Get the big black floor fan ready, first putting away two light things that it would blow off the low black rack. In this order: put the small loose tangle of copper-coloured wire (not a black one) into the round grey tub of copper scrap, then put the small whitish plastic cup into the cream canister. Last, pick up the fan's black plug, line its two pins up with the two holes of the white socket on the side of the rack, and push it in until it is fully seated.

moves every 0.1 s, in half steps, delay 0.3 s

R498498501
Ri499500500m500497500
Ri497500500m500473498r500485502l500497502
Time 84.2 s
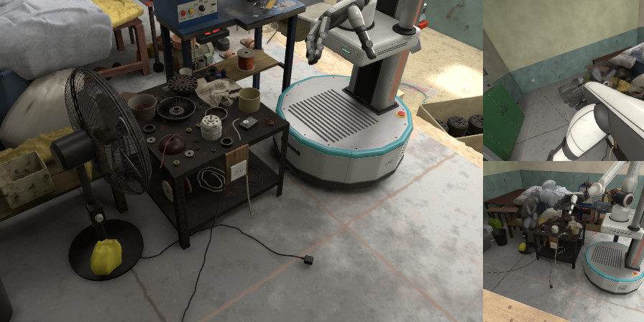C543 R572652524510561421401496485136t521485675i530648677m506649678r482650673l460647646e611554663

Ri494500500m501437479r501441491l502469509
R501500502i493500499m502423446r502416458l509424494
Rm503443439r503428424l511413455
Rm502476455r501466433l506444432
R498498501m501495482r501493464l502483451
Rm500498491r501500491l501501480
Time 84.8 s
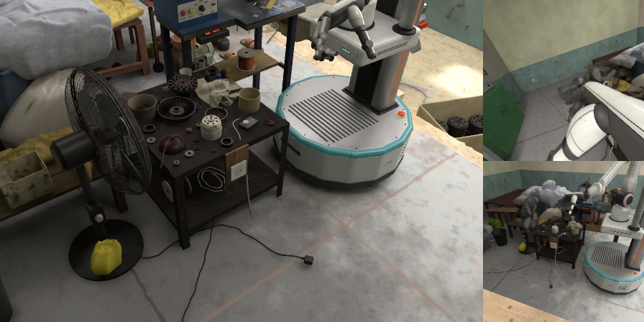C543 R572652524510561421401497485104t521484675i523646677m507574641r484574648l466590651e611554663

Ri499501500m500500494r501501497l501501493
R494502499500502500500t500506501i499496500l501501495
R489508495502506499500t500511501i500490500l500501496
R482522496505512496500t500513501i500488500
R473538500508518494500t500513500i500489500
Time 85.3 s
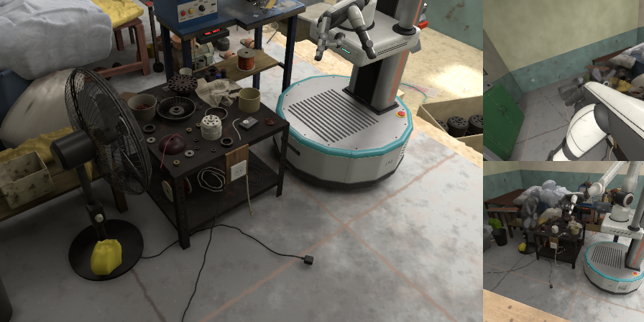C543 R572652524510561421401496485097t521484675i521644678m508562607r486557594l470554587e611554663

R468554513510524493500t500513500i500488500
R465568530511530492500t500513500i500488500
R466574545511534492500t500513500i500489500
R466576552513534493500t500511500i500495500
R468578558513534493500t500504500i500496500
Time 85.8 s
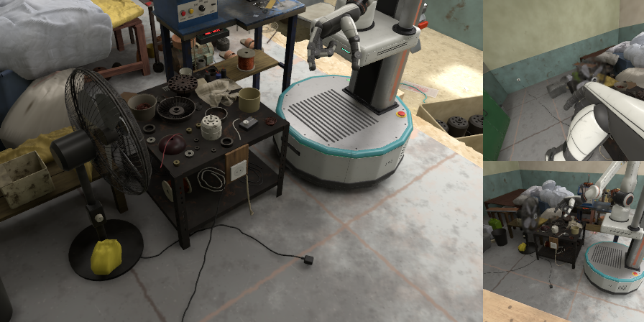C543 R565663525500566425400502501067t522505676i521624678m509562606r486557594l470555585e609554653

R469576559513534493500t500503500
R470574564513534493500t500503500i500495500m500500499
R472574567513534493500t500514499i501486499m500500496r500500497l501501497
R473574569513534493500t500502500i500497500m500500499r500499500l501500500
R473572569511534495500t500498500i500504500m500500501r500500501
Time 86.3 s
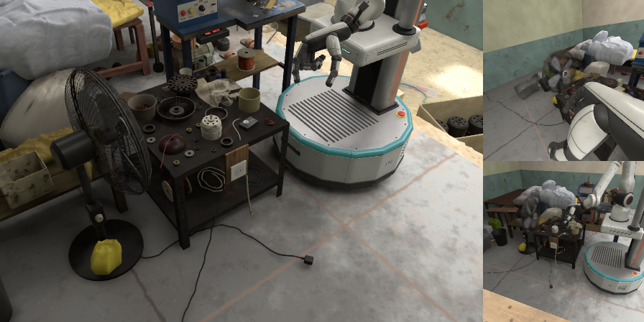C543 R555684540483574435406507532051t522516677i521615678m509562606r486557594l470555585e607555638

R476572569511534495500
R474572570513534493500
R474572570513534493500
R476570569512534496500
R477572571512536496500
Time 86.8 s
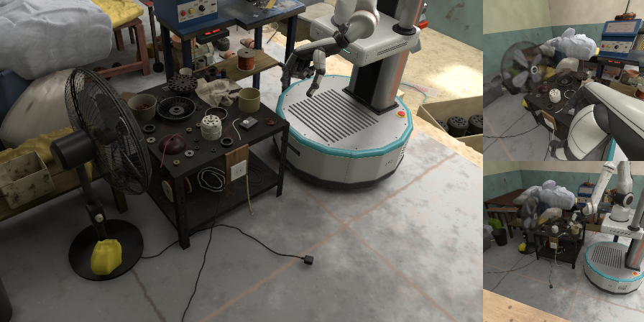C543 R547704559469581450421507561048t522519676i522614678m509562605r486557594l470555585e604560622

R478570568511534495500
R478564562511530495500
R481554553509526496500
R488540541506520498500
R493524527504514499500
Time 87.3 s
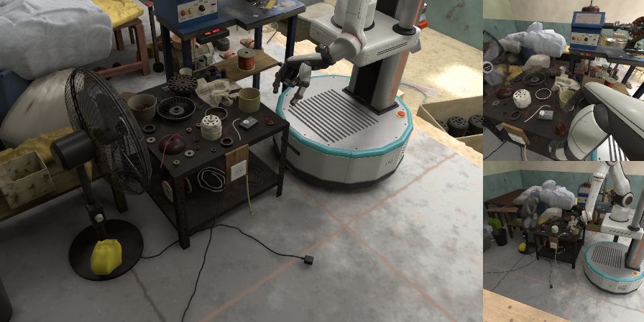C543 R540724579460587470444503583049t522518676i522615678m509562605r486557594l470555585e596570603

R496512515
R497504507502502499500
hold
hold
hold
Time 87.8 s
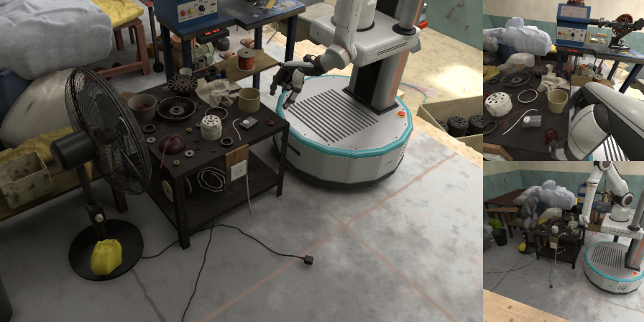C543 R537733587458588479456500590049t522518676i522615678m509562605r486557594l470555585e590578595

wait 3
R500498503
hold
hold
R500500500t500501500
R497508500i500499500
R494520499
R490536500
R486548498
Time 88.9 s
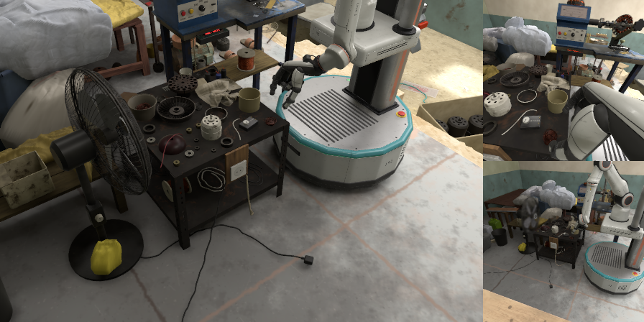C543 R537733588458589480456500590049t522518676i522615678m509562605r486557594l470555585e590578595

R485552496
R488550497
R492540499
R493526500
R496512501
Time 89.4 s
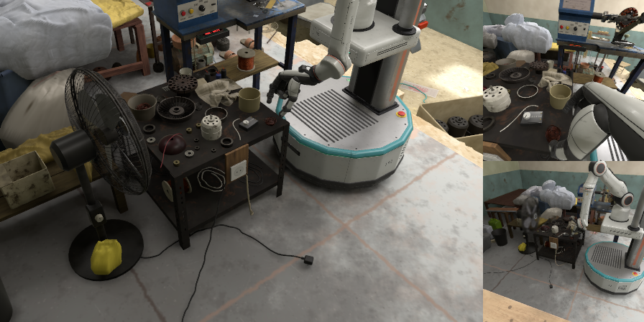C543 R534743587458589480456500590047t522519676i522614678m509562605r486557594l470555585e585587588

hold
hold
hold
R497504500t500505500i500495500
R496512498t500504500i500496500m500500499r500500499l500500499
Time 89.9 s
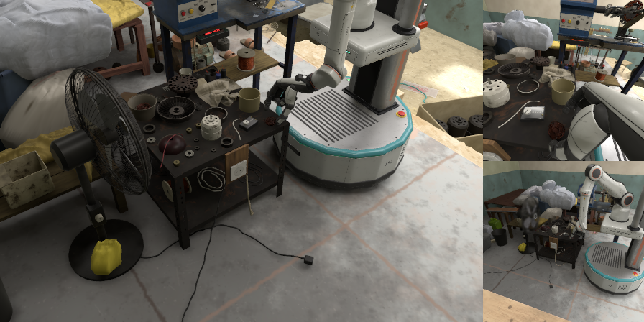C543 R532750586458589480456500590047t522519676i522614678m509562605r486557594l470555585e583593584

R493520497t500502500i500498500m500499500r500499500l500501500
R492522496t500501500i500498500r500500499l500501500
R493520497t500505500i500494500m500500498r500500498l500500499
R494514499t500504500i500495500m500501500r500501500l500499500
R497506500t500505500i500495500r500500501
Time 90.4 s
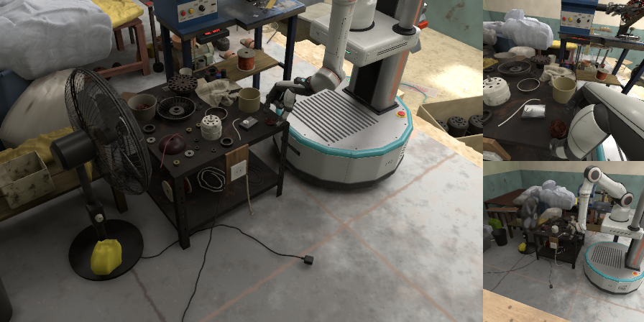C543 R531753586458589480456500590042t522523676i522610678m509562605r486557594l470556584e582596583

R499504498t500501500i500495500m500500502
hold
hold
Ri499495500
Rt500501500i499495500
Ri499494500
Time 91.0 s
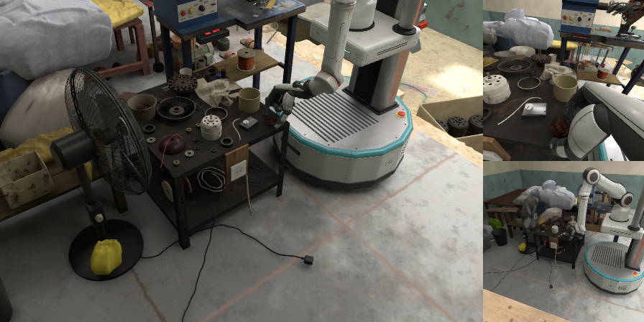C543 R530756585458589481456499590039t521524677i522606678m509562606r486557594l469555584e581599581

Ri500493500
hold
Ri500492499
Ri500491499
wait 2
Ri499494500
Ri499494500
Ri499493500
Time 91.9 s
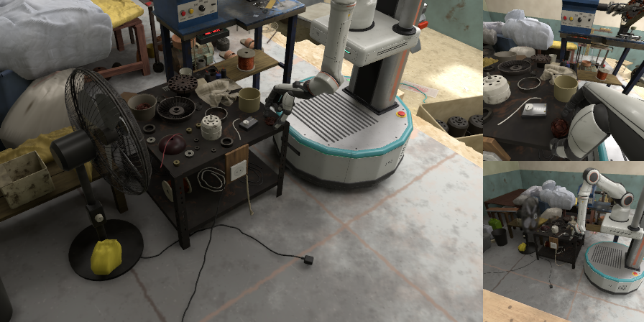C543 R530756585458589481456499590036t521523677i522600679m509562606r486557594l469555584e581599581

Ri499491499
Ri500490499
Ri500490499
Ri500491499
Ri500491499
Ri500492499
Ri500493500
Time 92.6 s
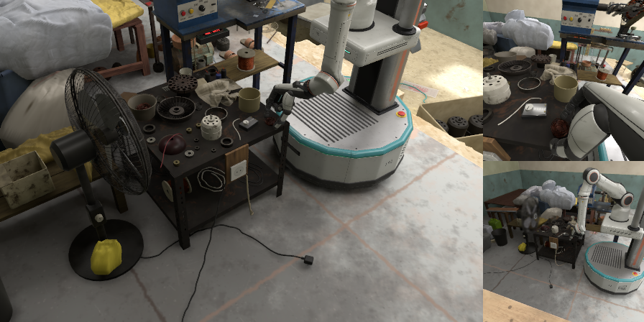C543 R530755585458588481456498590033t521523677i522593679m509562606r486557594l469555584e581599581

Ri500493500
R500504500i501493500
R503496500i501491499
R507482503t500507500i501493498m500500499
R515460507t501513499i501492497m500500496r500501497l501501498
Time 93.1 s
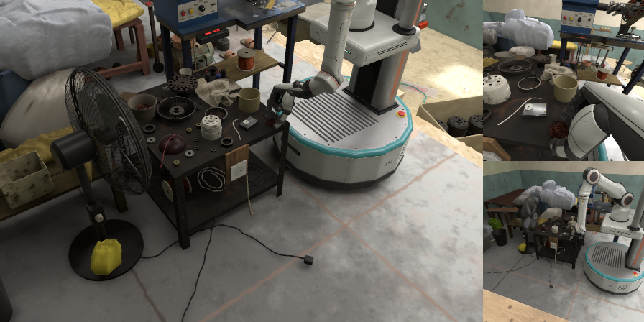C543 R530755586458588481456499590029t521523677i522586679m509562606r486557594l469555584e581599581

R517442510i501494497m500499495r500500496l501501496
R500432507500502500500t501510499m500500495r500500496
R476432505t500510498i501491497m500500495r500500496l501501496
R443446499t500511498i501489497m500500496r500500496l501501496
R414460493503504500500t501512498i502488497m500500496r500501496
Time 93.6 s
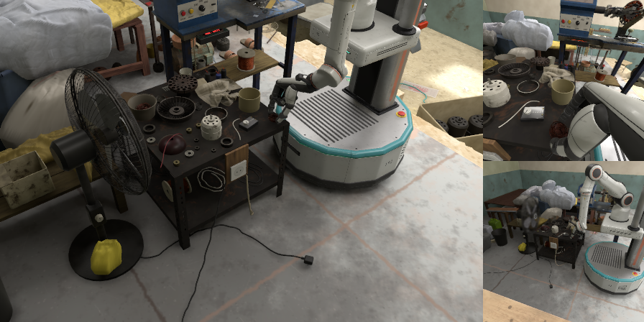C543 R533748586458589480456500590026t521525677i522583679m509562602r486558591l470556582e584591585

R402474494t501514498m500500496r500501496l500501497
R400480501503504500500t501515498i502487496m500500496r500501496l500501497
R399484507501504502500m500500496r499501496l500501497
R397486511501504502500m500500496r499501496l500501497
R399488514501504502500t501514498m500501496r499501497
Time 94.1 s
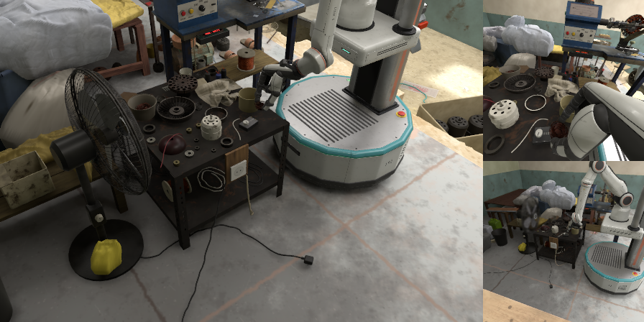C543 R516735586459589482458499591026t521525677i523583679m509562596r486558585l470557577e577582597

R399488514501504502500
R399488514501504502500m500501498r500502499l500501499
R398488512
R399488511498502501500
R399492511
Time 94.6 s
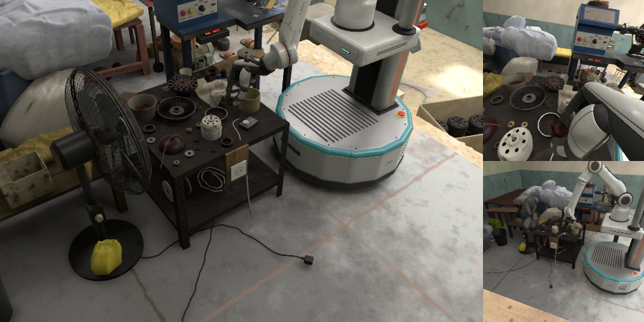C543 R488732588459590484461498592027t521525677i522583679m509563590r486559580l469559573e564584603

R399492511500502503500
R399494511
R399496507500502503500
R400500505
R400500505
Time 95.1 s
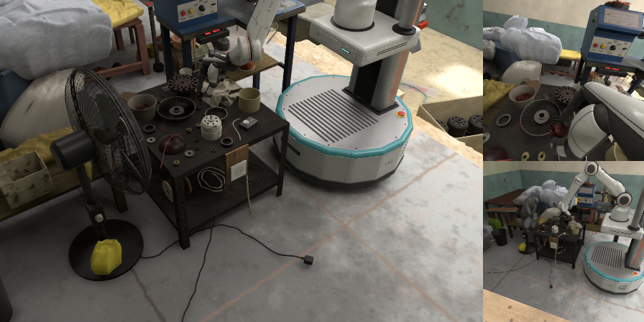C543 R460730591459590485463499593027t521525677i522583679m509564590r486560580l469560572e552591609

R397500508498500504500
R399500507
R397498508496500505500
R398498509
R404500510497498507500
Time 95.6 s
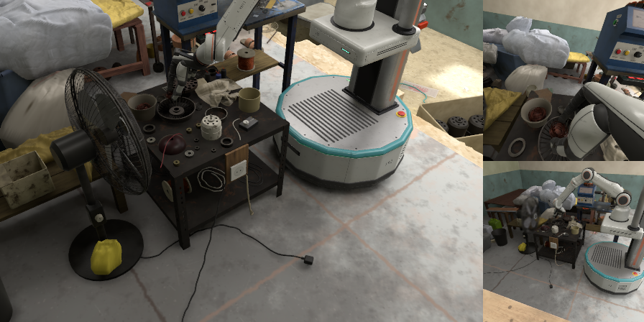C543 R432730593459590485464499593027t521525677i522583679m509564590r486560580l469560572e541604612

R423510509497498507500
R447518506
R473522500
R489520498498500504500
R499512498
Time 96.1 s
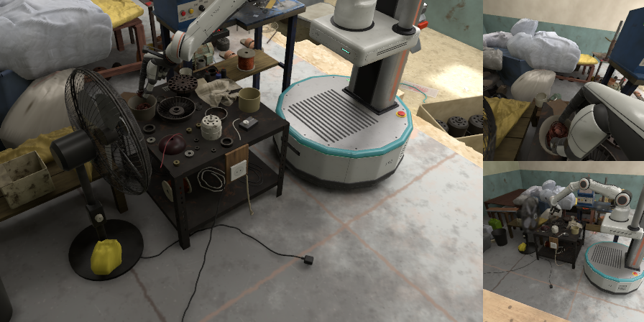C543 R406731595457589483464500593027t521525677i522583679m509564590r486560580l469560572e531624615

Rt501511499i501490497m500500499r500501499
R502498499t501508499i501493498m500500501r500501500l501499501
Rm500499502r500500502l501499502
Rm500499503
Rr500499502l501499502
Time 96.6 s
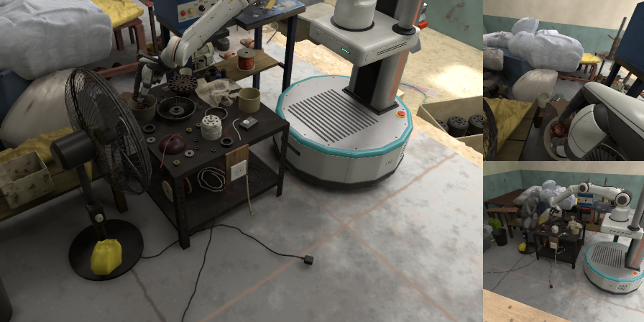C543 R402735595456588483463500593027t521525677i522583679m509564590r486561580l469560572e530631615

hold
hold
hold
R506506501m500500502r499500501
R510516503
R512526506
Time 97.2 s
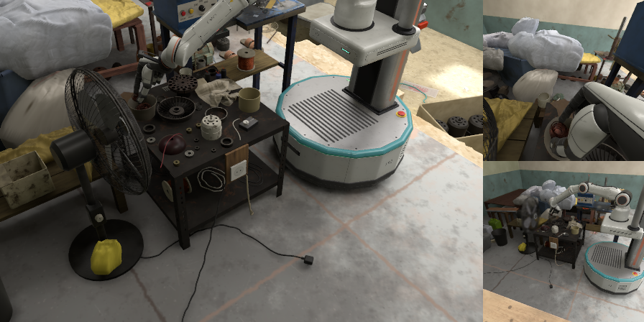C543 R402735595455588483463500593027t521525677i522583679m509563592r486560582l469558575e530631615

R513530508
R512528506
R509520506
R505510504
hold
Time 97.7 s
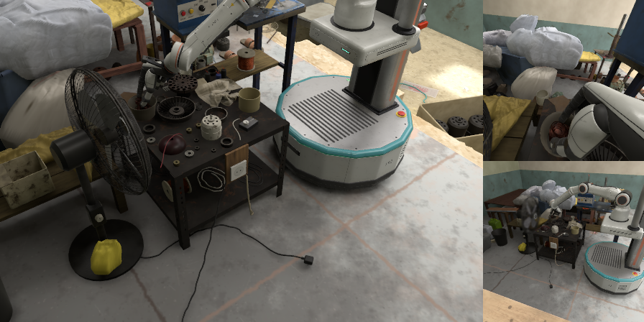C543 R405741596456588483463500593027t521525677i522583679m509563594r485560583l469558575e529632615

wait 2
Rt500504500i500496499
Rt500501500i500499500
Rt500499500i500501500
Rt500498500i500502500
Rt500497500
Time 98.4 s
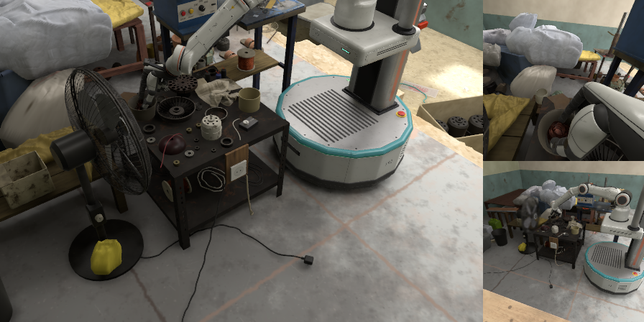C543 R405743597455588483463500593027t521525677i522584679m509563594r485560583l469558575e529633615

Rt500497500i499503500
Rt500496500i499504500
hold
hold
hold
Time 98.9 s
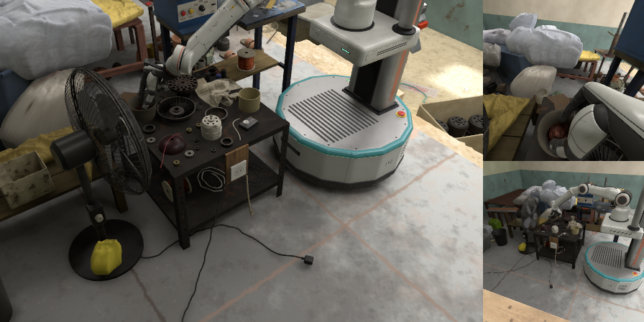C543 R405743597455588483463500593031t521522677i522586679m509563594r485560583l469558575e529633615

R503496500
hold
R500492500
R500484500t500502500i500502500m500499502r500499502l500499502
R501472502t500503500i500504499m499499504r501499503
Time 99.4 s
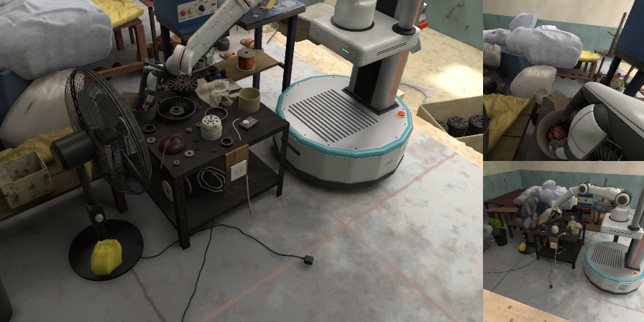C543 R405743597455588483463500593035t521520677i522588679m509563594r485560583l469558575e529633615

R503464500t500506500i500509499m499498505r500501505l499500504
R501462502t500507500m499498505r500501505l500500504
R500470500t500507500m500499505r500501504l500500504
R501480502t500506500r500500503
Rt500505500m500501503r500499502l501500502
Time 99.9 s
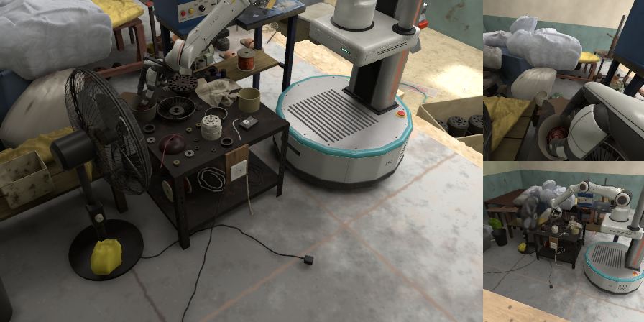C543 R405737596455588482463500593033t521523677i522594678m509561599r486560587l468557578e530628615

Rt500505500m500501503l501500502
Rt500505500r500499501
Rt500504500m500501502r500499502l501499501
R504496505500502500500t500495500i500506500l501499501
R512496513500508500500t500490500i500510500r500499501
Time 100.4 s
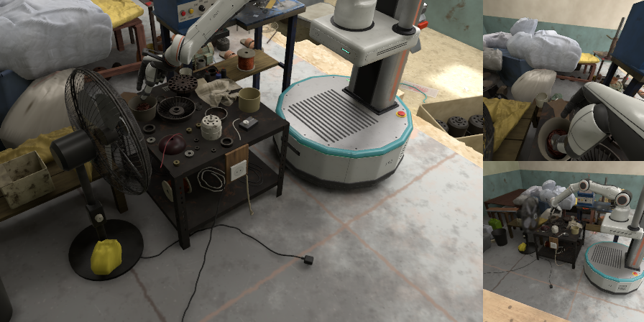C543 R405734597455588483463500593026t522532677i522598678m509561604r486559591l469557583e530625616

R524494530500518500500r500499501l500499501
R537494545500528500500
R547494555500534500500
R552496559500536500500
R555498562500536500500
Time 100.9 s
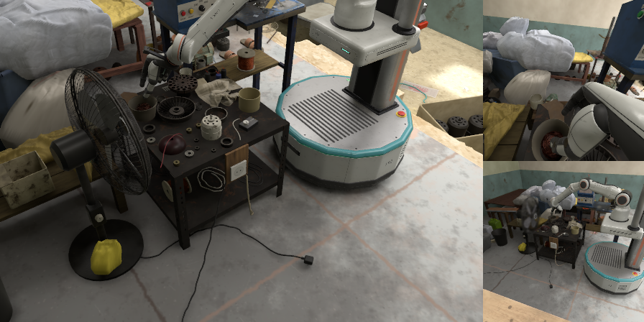C543 R409733601454588487473500596038t522525677i522608678m509562606r486557593l470555584e531623616

R556500563502538499500
R556498563500540497500
R557498565502540499500
R556496563502538499500
R557500562502538499500
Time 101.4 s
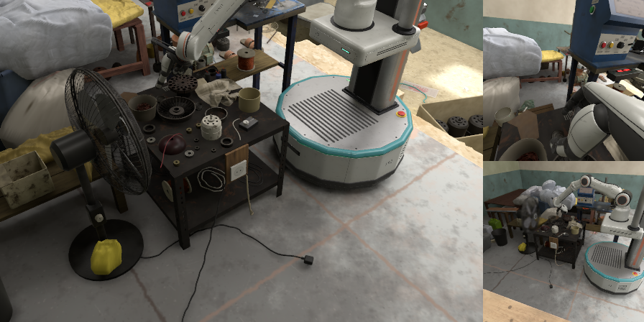C543 R423733618451587502506501600039t522525677i522608678m509562606r486557594l469555585e532617617

R555498562502538499500
R556498563502540499500
R551502560500536500500
R537512555503528500500
R522520544502520499500
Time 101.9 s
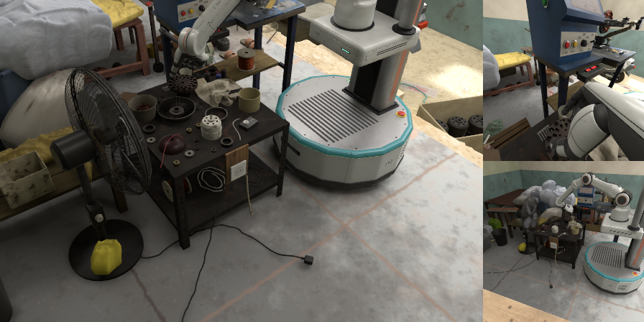C543 R438732636455587520540501591039t522525677i522608678m509562606r486557594l469555585e532613621

R507524527
R499518516
hold
hold
hold
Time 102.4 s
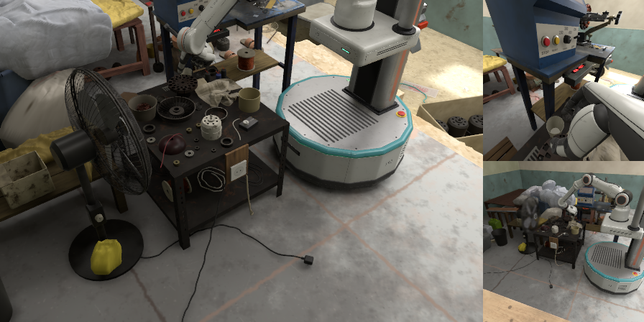C543 R444736648459587528557500582039t522525677i522608678m509562606r486557594l469555585e530614625

R499496498502494496500t500498500i500502500
R499494498504486492500
R498490497505478486500
R496488495505474484500
R494488495505472484500
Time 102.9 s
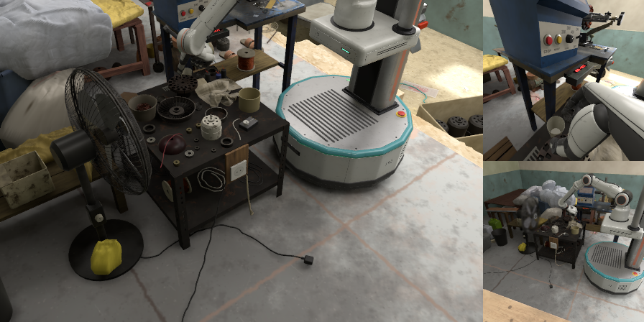C543 R444737648460587528554498584040t522524677i522609678m509562606r486557594l469555585e529615625

R496490495505470484500
R496490495507470483500
R495492494507470483500
R495492494507472483500
R496492495507472483500
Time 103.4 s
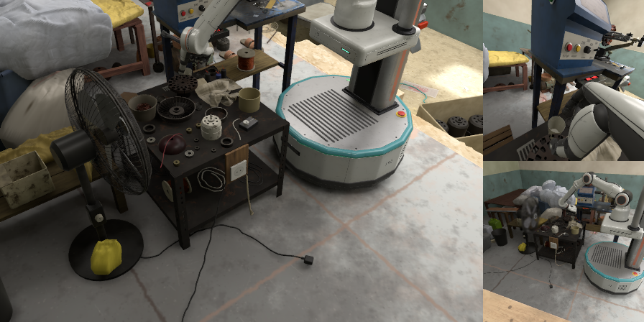C543 R443735647467592523529487595042t522523677i522610678m509562606r486557594l469555585e531612625

R496494495507470483500
R496496495507470483500
R498496497507472483500
R497494500507472483500
R496494501507470483500
